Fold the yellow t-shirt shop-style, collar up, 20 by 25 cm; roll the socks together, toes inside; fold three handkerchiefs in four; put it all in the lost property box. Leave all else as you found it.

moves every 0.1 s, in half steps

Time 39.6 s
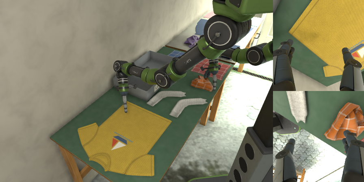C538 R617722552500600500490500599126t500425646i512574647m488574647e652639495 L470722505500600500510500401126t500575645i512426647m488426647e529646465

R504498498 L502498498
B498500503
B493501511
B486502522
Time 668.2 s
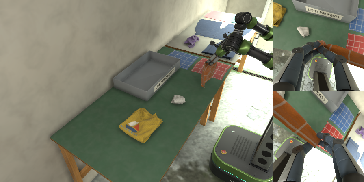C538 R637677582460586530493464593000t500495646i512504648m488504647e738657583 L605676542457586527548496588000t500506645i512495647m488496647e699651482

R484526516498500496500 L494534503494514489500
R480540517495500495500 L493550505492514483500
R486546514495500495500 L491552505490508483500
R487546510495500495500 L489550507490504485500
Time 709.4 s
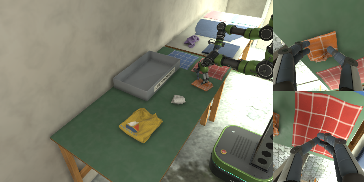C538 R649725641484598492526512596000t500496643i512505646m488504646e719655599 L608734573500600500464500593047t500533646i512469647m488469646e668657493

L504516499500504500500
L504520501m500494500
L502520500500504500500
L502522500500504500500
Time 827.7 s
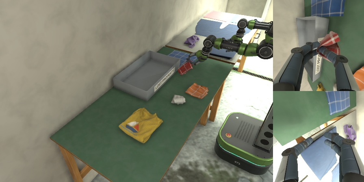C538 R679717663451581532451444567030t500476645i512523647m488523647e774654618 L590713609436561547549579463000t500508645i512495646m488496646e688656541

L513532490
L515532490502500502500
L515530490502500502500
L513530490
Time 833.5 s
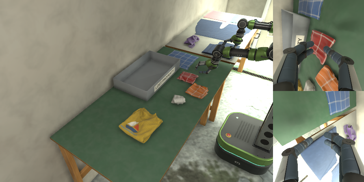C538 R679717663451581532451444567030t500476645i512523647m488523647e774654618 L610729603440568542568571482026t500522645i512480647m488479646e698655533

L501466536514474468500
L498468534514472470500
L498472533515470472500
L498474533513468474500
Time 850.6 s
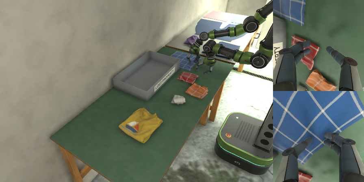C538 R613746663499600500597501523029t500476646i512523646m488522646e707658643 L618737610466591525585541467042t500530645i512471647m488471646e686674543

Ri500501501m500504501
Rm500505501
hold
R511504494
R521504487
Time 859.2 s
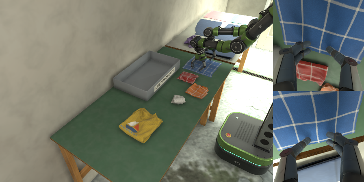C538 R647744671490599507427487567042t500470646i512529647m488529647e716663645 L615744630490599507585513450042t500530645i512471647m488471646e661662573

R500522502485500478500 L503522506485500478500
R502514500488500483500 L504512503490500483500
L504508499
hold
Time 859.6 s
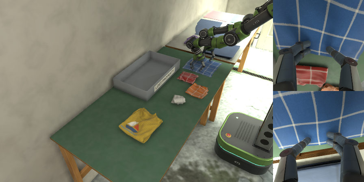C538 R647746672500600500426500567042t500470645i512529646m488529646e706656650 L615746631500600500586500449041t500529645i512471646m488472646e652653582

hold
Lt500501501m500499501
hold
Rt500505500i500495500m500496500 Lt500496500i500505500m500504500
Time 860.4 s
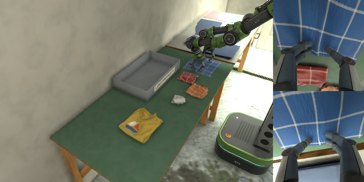C538 R647746671500600500426500567032t500475646i512524646m488525646e706656650 L615746631500600500586500449032t500524645i512476646m488475646e652653582

Rt500505500i500496500m500496500 Li500504500
Rt500505500i500496500m500496500 Lt500496500i500504500m500504500
Rt500505500i500496501m500496501 Lt500496500i500504500
Rt500505500i500496501m500496501 Lt500496501i500504501m500503501
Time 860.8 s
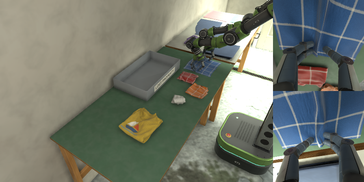C538 R647746671500600500426500567023t500480646i512520647m488521646e706656650 L615746631500600500586500449023t500520645i512480646m488479646e652653582

Rt500505500i500495500m500496500 Lt500496501i500504501m500503501
Rt500505500i500495500m500495500 Lt500496501i500504501m500503501
Rt500505500i500495500m500495500 Lt500495500i500505500m500504500
Rt500505500i500495500m500495500 Lt500494500i500506500m500505500
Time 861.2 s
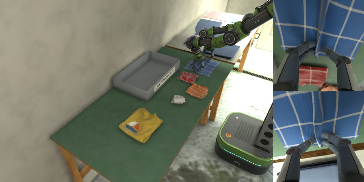C538 R647746671500600500426500567012t500485646i512514647m488515646e706656650 L615746631500600500586500449014t500515646i512485647m488483646e652653582

Rt500506500i500495500m500495500 Lt500494500i500506500m500505500
Rt500506500i500495500m500495500 Lt500495500i500505500m500504500
Rt500506500i500495500m500496500 Lt500495500i500505500m500504500
Rt500506500i500495500m500495500 Lt500495500i500505500m500504500
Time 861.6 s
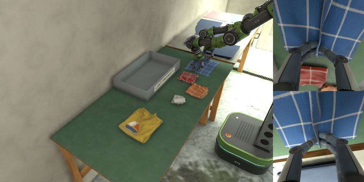C538 R647746671500600500426501567001t500491646i512509647m488510646e706656650 L615746631500600500586500449001t500508645i512491646m488489646e652653582

Rt500506500i500495500m500496500 Lt500496500i500505500m500504500
Rt500506500i500495500m500495500 Lt500496500i500505500m500504500
Rt500506499i500494499m500495500 Lt500501500i500505500m500504500
Ri500493499m500495500 Li500501500m500504500
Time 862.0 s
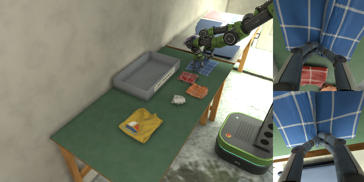C538 R647746671500600499426501567000t500493647i512507648m488507647e706656650 L615746631500600501586500449000t500508646i512494647m488492647e652653582

Rt500503499i500497499m500494500 Lm500505500
Rt500504498i500497499m500497499 Lm500505500
Rt500511496i500492497m500493497 Lm500505500
Rt500516492i500488494m500490494 Lm500505500
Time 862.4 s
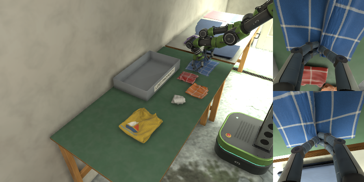C538 R647746671500600500426501567000t500493647i512506648m488506648e706656650 L615746632500600501586500449000t500509646i512494647m488496647e652653582

Rt500520490i500485493m500487493 Lt500496499i500504499m500502499
Lt500490496i500508497m500506497
Lt500485492i500512494m500510494
Lt500484492i500513494m500511494
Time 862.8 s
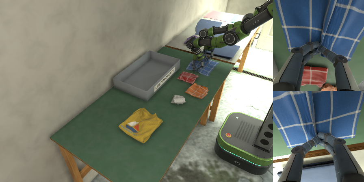C538 R647746671500600500426500567000t500494647i512506648m488505647e706656650 L615746631500600500586500449000t500508645i512495647m488496646e652653582

hold
Li500512495
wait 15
R502494500505500509500 L501494496505500507500
R502482500511500519500 L501482496512500515500
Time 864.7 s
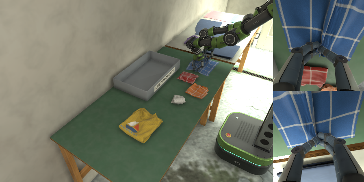C538 R647746672498600501426498567000t500494647i512506648m488505647e707656650 L615746631499600501586502449000t500507645i512495646m488496646e652654582

R504470499513500524500 L503470496519500522500
R506462497516500528500 L505460495521500523500
R508460497516500528500 L507458495523500523500
R506462497516500528500 L503460496523502523500
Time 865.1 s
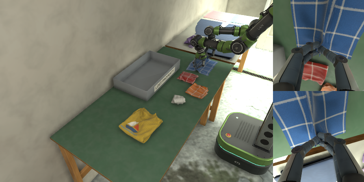C538 R647740672483598509428481567000t500494647i512506648m488505647e720665644 L615740631487598513585518450000t500507645i512495646m488496646e663664571

R502462500516500528500 L502462498523502523500
R502464500514500526500 L500464498521502521500
R502474500511498519500 L502474500514500516500
L502484498
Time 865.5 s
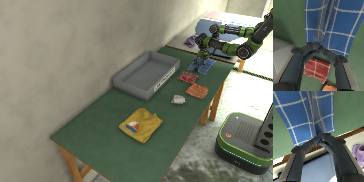C538 R647735672470594516431467564000t500494647i512506648m488505647e730669639 L615735631476594524582533452000t500507645i512495646m488496646e670669562

hold
R500498498500500502500
hold
hold
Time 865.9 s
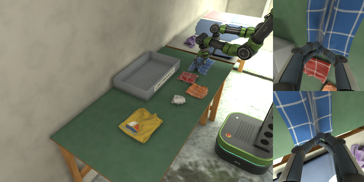C538 R647734672469594516431466564000t500494647i512506648m488505647e731670639 L614735631476594524581533453000t500507645i512495646m488496646e671669562

hold
hold
R502484500505500505500 L502482500505500507500
R500466502510500513500 L502466500510500513500
R498454502514500516500 L500452500512500519500
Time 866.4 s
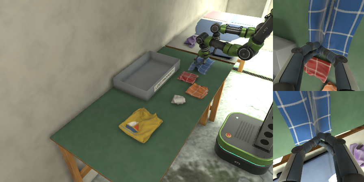C538 R647733672467593518432464563000t500494647i512506648m488505647e732670638 L614733632473593526580537453000t500507645i512495646m488496646e672670560

R497450504517500520500 L498450500513500521500
R495452505517500520500 L494452503513502521500
R491454509517500520500 L493456505515502520500
R489458509514500518500 L491460507515502520500
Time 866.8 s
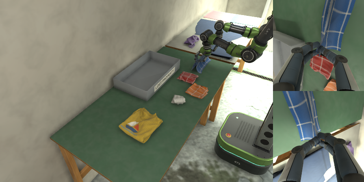C538 R645725673457587526437451560000t500494647i512506648m488505647e738672635 L613725632463587533575549456000t500507645i512495646m488496646e677671556

R487462512514500518500 L491464507515500520500
R487468510514498518500 L489466509513500521500
R483470512515498520500 L487470510515500520500
R482472514515498520500 L483472512515500520500
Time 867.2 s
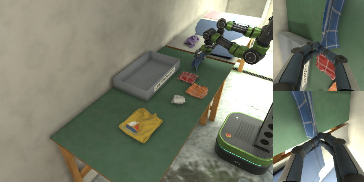C538 R643719675449579533442440555000t500494647i512506648m488505647e741673634 L611719634454579540569560460000t500507645i512495646m488496646e680672553

R478474517515498520500 L480474515515502520500
R474474519515500520500 L476476517515502520500
R471476522515500520500 L470476520515502520500
R467478524513500521500 L467478522514502518500
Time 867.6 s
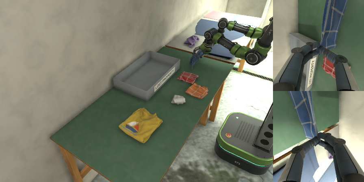C538 R638715679440570538449430549000t500494647i512506648m488505647e742673633 L607715637446570546562570465000t500507645i512495646m488496646e681673551

R465480525513498521500 L465480525514502518500
R463484527513498521500 L463484527514500518500
R463488527514498518500 L463486527514500518500
R473492522 L474490519510500515500
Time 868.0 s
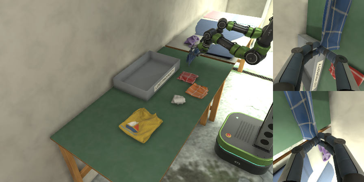C538 R632712683433560543457421543000t500494647i512506648m488505647e741673634 L601712642440561552554579471000t500507645i512495646m488496646e680673552

R485494512507500507500
R496496502502500504500
hold
L502498498
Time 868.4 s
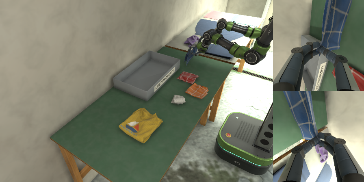C538 R630711685431557544459418541000t500494647i512506648m488505647e741673634 L599711643438557553551581473000t500507645i512495646m488496646e680673552

hold
hold
R502500500
hold
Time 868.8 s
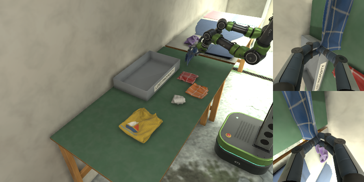C538 R630711685431557544459418541000t500494647i512506648m488505647e741673634 L599711643438557553551581473000t500507645i512495646m488496646e680673552

hold
hold
hold
hold
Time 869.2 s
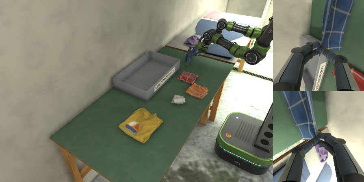C538 R630711685431557544459418541000t500494647i512506648m488505647e741673634 L599711643438557553551581473000t500507645i512495646m488496646e680673552

hold
hold
hold
hold
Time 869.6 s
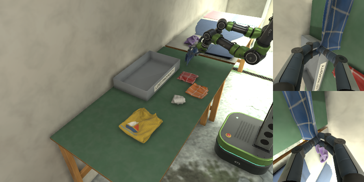C538 R630711685431557544459418541000t500494647i512506648m488505647e741673634 L599711643438557553551581473000t500507645i512495646m488496646e680673552

hold
hold
R502500500 L502500500
R502510500 L502510498
R502520498 L501522496
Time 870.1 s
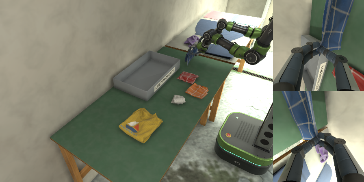C538 R630711685431557544459418541000t500494647i512506648m488505647e741673634 L599711643438557553551581473000t500507645i512495646m488496646e680673552

R507528493 L507532493
R515532488 L515534488
R528532480 L528532480
R539528473 L539526471
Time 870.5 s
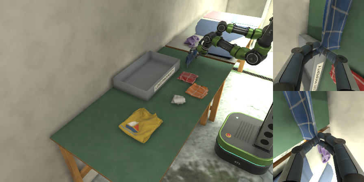C538 R631717683431557544459418541000t500494647i512506648m488505647e743673633 L600717642438557553551581473000t500507645i512495646m488496646e682673550

R552524463 L550524463
R559522458 L557524458
R563524456 L561524454
R565526455 L563526454
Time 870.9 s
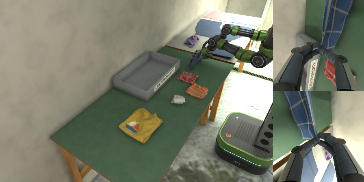C538 R640721677431557544459418541000t500494647i512506648m488505647e752674629 L609721635438557553551581473000t500507645i512495646m488496646e688674543

R565530453 L563528454
R563530454 L565532453
R565534453 L565534453
R563536456 L565536453
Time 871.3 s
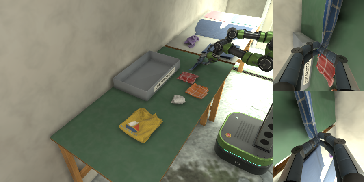C538 R650726670431557544459418541000t500494647i512506648m488505647e763674625 L619726628437557553551581473000t500507645i512495646m488496646e695674533

R565540455 L563538454
R561540456 L561540454
R559540456 L559542456
R557540458 L557540458
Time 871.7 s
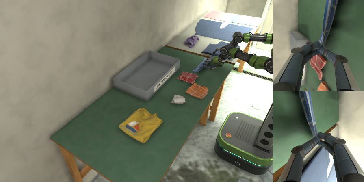C538 R660732663431557544459418541000t500494647i512506648m488505647e773673622 L629733621437557553551581473000t500507645i512495646m488496646e701673524

R555538461 L555538461
R554536463 L553534461
R550532463 L550530463
R546528466 L546526466
